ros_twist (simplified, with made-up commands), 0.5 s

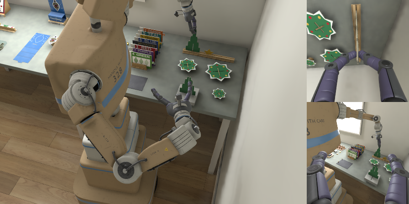R 329 -88 390, -36 93 -7, 93 36 5, 126, tips 0 -74 146, 0 74 147. L 380 572 177, 35 -1 -94, 12 99 4, 0, tips 0 8 146, 0 -9 147. Base. Camera 400 -906 1293, -11 63 -77, 98 17 0

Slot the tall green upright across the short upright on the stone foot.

right_twist: {linear: {x: 0.000, y: 0.000, z: 0.000}, angular: {x: 0.00, y: 0.00, z: 0.00}}
right_gripper: {position: 0.126}
right_thumb: {thumb_x: 0.000, thumb_y: 0.000, thumb_z: 0.000}
right_index: {index_x: 0.000, index_y: 0.000, index_z: 0.000}
left_twist: {linear: {x: 0.001, y: -0.002, z: 0.033}, angular: {x: 0.00, y: 0.00, z: -0.01}}
left_gripper: {position: 0.000}
left_thumb: {thumb_x: 0.000, thumb_y: -0.021, thumb_z: -0.012}
left_index: {index_x: 0.000, index_y: 0.030, index_z: -0.016}
cmd_vel: {linear: {x: 0.000, y: 0.000}, angular: {z: 0.000}}
